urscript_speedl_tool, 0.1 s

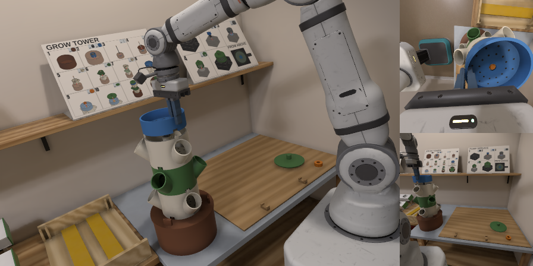R -108 243 770, 0 100 0, -72 0 69, 5. Camera 698, -6 36 93, 99 16 0

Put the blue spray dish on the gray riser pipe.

speedl(in_tool([-0.001, -0.001, 0.041, 0.00, 0.00, 0.00]), a=5)
rq_move(255)
